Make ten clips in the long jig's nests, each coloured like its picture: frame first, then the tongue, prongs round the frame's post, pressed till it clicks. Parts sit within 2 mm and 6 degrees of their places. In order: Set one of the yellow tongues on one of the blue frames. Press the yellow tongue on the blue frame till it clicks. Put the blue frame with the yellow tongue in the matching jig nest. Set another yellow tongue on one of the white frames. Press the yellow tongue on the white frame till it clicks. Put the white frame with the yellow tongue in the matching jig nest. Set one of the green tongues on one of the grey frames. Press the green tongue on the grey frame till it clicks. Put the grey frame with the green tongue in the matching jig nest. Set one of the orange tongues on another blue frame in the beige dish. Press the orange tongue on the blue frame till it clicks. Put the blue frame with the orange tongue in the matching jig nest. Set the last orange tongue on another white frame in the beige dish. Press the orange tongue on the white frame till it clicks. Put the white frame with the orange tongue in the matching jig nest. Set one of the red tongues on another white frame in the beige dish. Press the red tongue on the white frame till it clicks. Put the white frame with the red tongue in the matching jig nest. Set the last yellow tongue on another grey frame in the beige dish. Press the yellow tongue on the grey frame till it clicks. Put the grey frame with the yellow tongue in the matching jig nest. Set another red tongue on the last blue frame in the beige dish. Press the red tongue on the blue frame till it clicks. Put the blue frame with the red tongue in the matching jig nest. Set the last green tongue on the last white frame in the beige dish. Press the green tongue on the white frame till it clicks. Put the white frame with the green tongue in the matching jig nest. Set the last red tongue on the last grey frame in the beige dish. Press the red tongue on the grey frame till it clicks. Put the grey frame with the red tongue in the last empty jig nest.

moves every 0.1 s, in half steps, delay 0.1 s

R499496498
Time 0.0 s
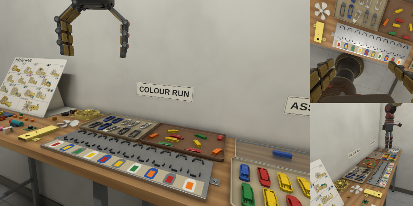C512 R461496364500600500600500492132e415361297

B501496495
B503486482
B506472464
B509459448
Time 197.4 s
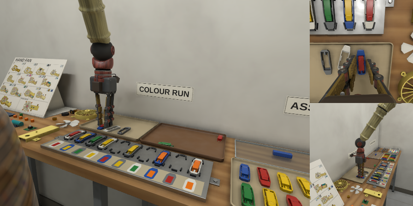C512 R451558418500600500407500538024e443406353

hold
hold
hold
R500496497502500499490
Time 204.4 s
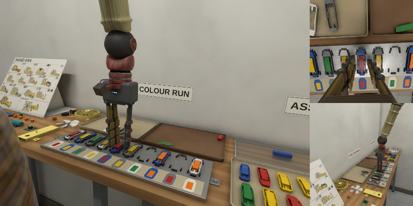C512 R476556372500600500591500459032e460392333

R500468497
R504460499500508500517
R510470500500522500500
R518482501500542500500
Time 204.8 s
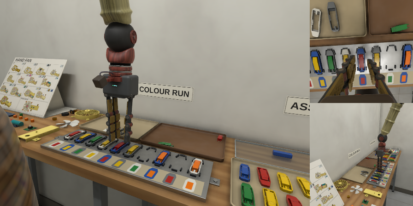C512 R477550372500600500588500453031e459387330

R528488507500564500500
R534488509500580500500
R539488508500592500500
R540488507500598500500
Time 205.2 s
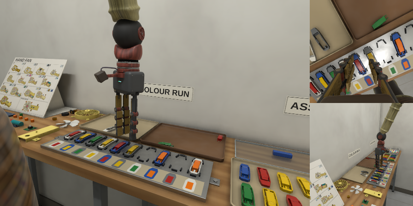C512 R483548375500600500551500414048e463387329

R540492507500600500500
R540494510500600500500
R541496512499600498500
R542496509499600498500
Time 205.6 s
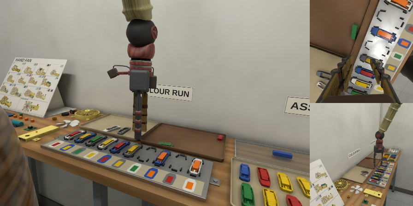C512 R491548377500600500482500402048e467389329

R542498509502600499500
R540500507502600499500
R540502510500598500500
R540504510499598498500
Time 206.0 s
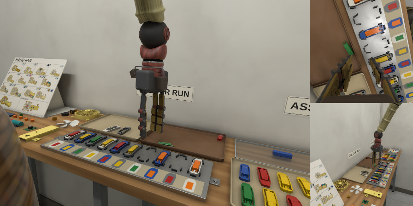C512 R500548379499600500422499438048e472391330

R540506510499600498500
R537506510500596497500
R533508508502586499500
R526508505502570499500
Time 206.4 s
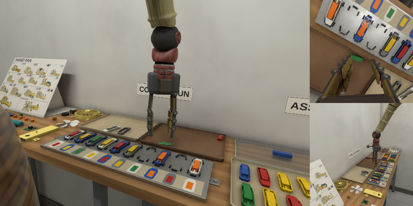C512 R507550381500600499400500494049e475394331

R520508503500550500500
R510506500500530500500
R506502501
Re505500514
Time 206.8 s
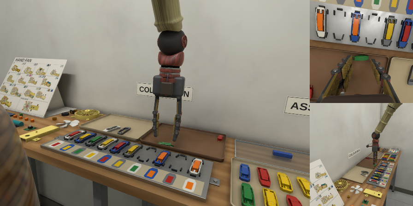C512 R511552382499600500403499526049e478397332

hold
hold
hold
R498496497
hold
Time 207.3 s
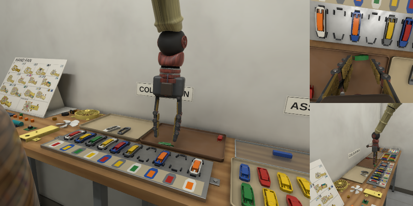C512 R511552382499600500403500526049e479396333

hold
hold
R499496498499496498500
R499496498500492497500
R499496498502494499500
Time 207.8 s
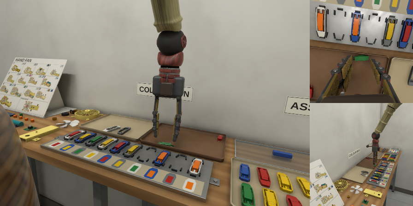C512 R511552382500600500403500523049e478396333

hold
hold
hold
R500498500500502500500
R500498500500504500500
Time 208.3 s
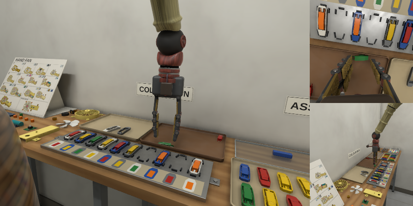C512 R511552382500600500402500522048e478396333

hold
R500496497
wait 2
R499496498500502500500
R499498498500504500500
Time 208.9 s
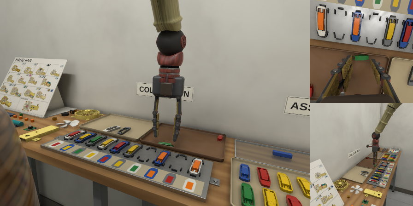C512 R511552382500600500403500524049e478396333

hold
R498498497
hold
R499496498
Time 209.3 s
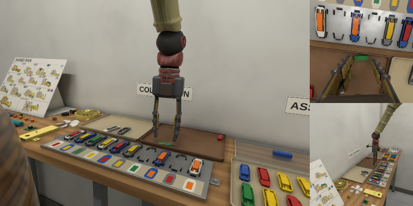C512 R511552382500600500403500525049e478396333

hold
hold
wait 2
R500496497500496500500
R500496497500494500500
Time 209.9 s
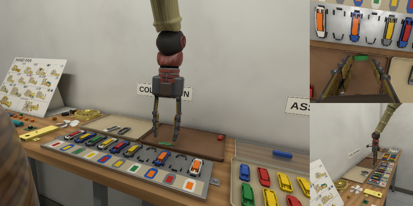C512 R511552382500600500403500524049e478396333

hold
hold
R499498498500502500500
R499498498501504502500
hold
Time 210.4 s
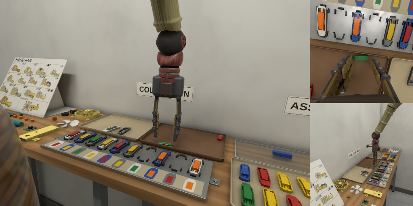C512 R511552382500600500403500524049e478396333

R500496497
hold
hold
hold
R500496500499502498500
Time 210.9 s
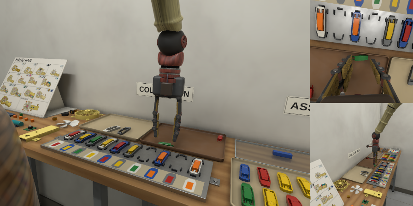C512 R511552382500600500403499524049e478396332

hold
hold
hold
hold
R498498497501502502500
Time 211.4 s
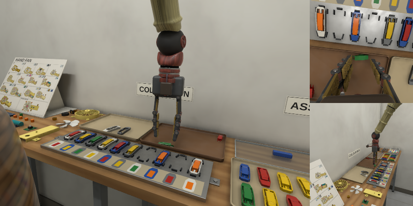C512 R511552382500600500403500525049e478396333

hold
hold
hold
R502496499500498500500
R502496499500496500500
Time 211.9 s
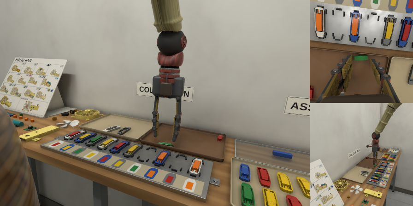C512 R511552382500600500403500526049e478396333

hold
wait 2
R498496497
hold
hold
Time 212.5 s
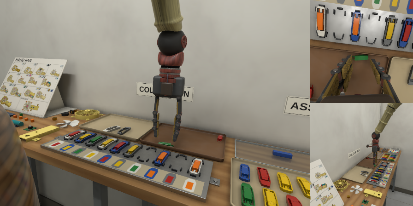C512 R511552382499600500403500525049e478396333

R499498498
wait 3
R500496497499498498500
R500496497499496498500
hold
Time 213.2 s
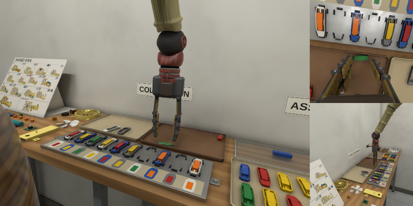C512 R511552382500600499403500524049e478396333

hold
hold
R500498500503502500500
hold
R500496497500502500500
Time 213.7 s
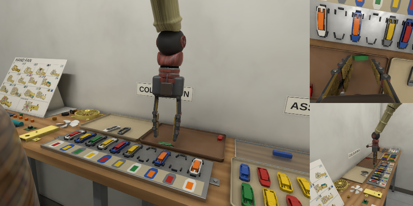C512 R511552382500600500403500524048e478396333

hold
hold
R499498498
hold
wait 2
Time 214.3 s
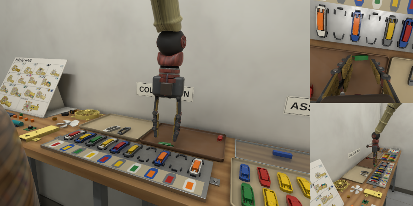C512 R511552382500600500403500524049e478396333

R499496498500504500500
R499496498500506500500
hold
R500498497500502500500
hold
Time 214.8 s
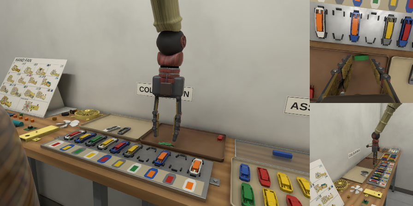C512 R511552382500600500404500527049e478396333

hold
R499496498
R499496498502498499500
hold
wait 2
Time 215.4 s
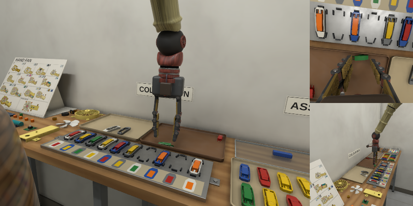C512 R511552382501600500404500526049e478396333

hold
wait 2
R499496498501498502500
R499496498501496502500
R500496497500496500500
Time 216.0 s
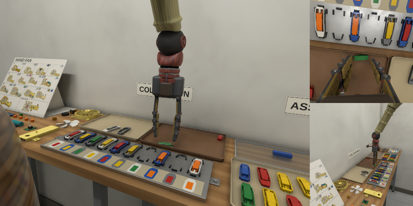C512 R511552382500600501403500525049e478396332

hold
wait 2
R499498498500502500500
R499498498500504500500
hold
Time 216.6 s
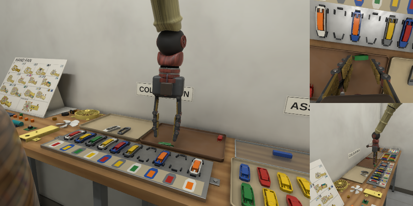C512 R511552382500600500403500525049e478396333

hold
R502496499500498500500
hold
R500496497500498500500
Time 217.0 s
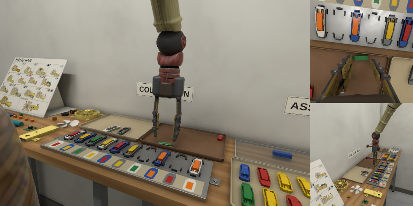C512 R511552382500600500403500525049e478396333

hold
hold
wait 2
R499498498500502500500
hold
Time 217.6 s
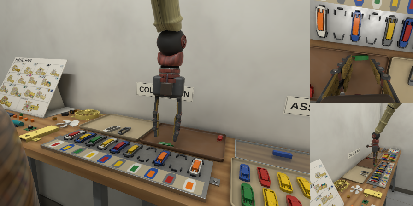C512 R511552382500600500403500525049e478396333

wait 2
R499496498500498500500
hold
R500496500500498500500
hold
